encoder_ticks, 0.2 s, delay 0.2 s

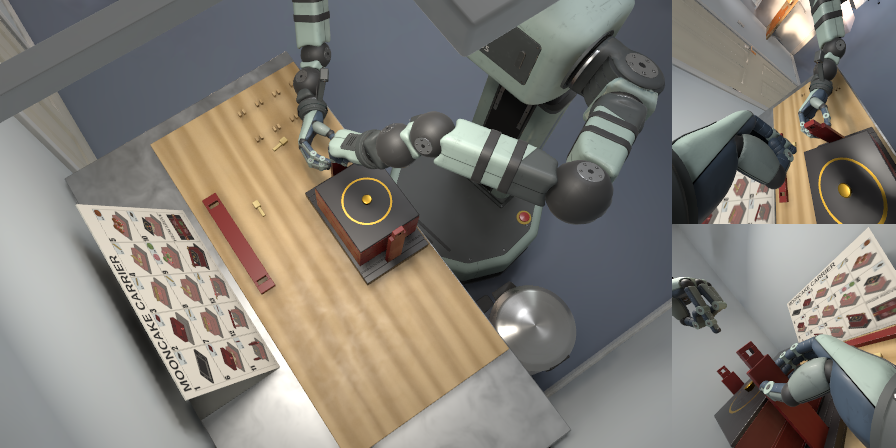R joints 54 63 70 105 -44 -21 -29, 445 -129 151, -1 100 5, 100 1 9, 25, tips 17 19 105, 18 57 106, 4 56 105, -10 55 101. L joints 114 20 80 99 47 -15 -74, 459 -60 262, 1 1 -100, -25 97 1, 0, tips 18 -37 68, 14 -41 105, 6 -37 62, -9 -34 56. Torso joints 816. Base. Camera 806 310 1351, -21 -26 -94, -72 69 -3
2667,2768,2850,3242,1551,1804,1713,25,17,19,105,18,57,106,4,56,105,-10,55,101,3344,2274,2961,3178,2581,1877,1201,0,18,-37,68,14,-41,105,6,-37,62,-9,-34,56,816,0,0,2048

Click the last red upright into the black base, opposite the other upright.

2668,2768,2849,3244,1554,1807,1712,10,19,37,100,17,46,103,4,53,104,-10,55,101,3304,2166,2967,3135,2565,1934,1238,0,18,-37,68,15,-41,105,6,-37,62,-9,-33,56,816,0,0,2048
